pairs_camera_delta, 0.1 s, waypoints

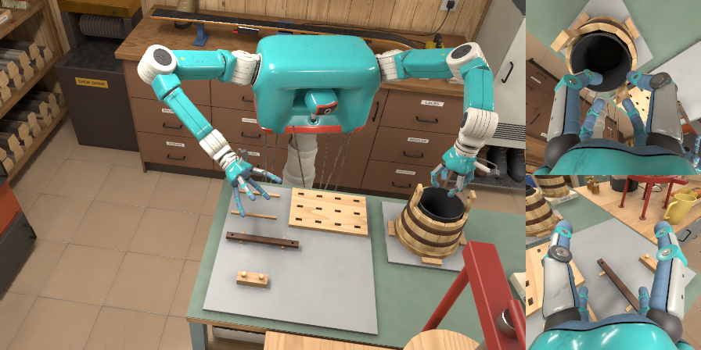R -8 63 1219, 65 73 -22, -71 68 18, 126, tips 0 -73 123, 73 0 123, 0 73 123, -73 0 123. L 519 27 1184, -6 73 69, -2 69 -73, 48, tips 0 33 123, 29 0 123, 0 -29 123, -29 0 123. Base. Camera 1060, 5 -73 -69

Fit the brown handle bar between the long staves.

R: position x=+0 y=-1 z=+0 rotation rx=-0.1 ry=+0.1 rz=-0.4 thumb thumb_x=+0 thumb_y=+1 thumb_z=+0 index index_x=+0 index_y=+0 index_z=+0 middle middle_x=+0 middle_y=+0 middle_z=+0 ring ring_x=+0 ring_y=+0 ring_z=+0 | L: position x=+0 y=+0 z=+0 grip=+4 thumb thumb_x=+0 thumb_y=+0 thumb_z=+0 index index_x=+4 index_y=+0 index_z=+1 middle middle_x=+0 middle_y=-4 middle_z=+1 ring ring_x=-4 ring_y=+0 ring_z=+1 | base forward=-46 left=+5 turn_left=-3.4
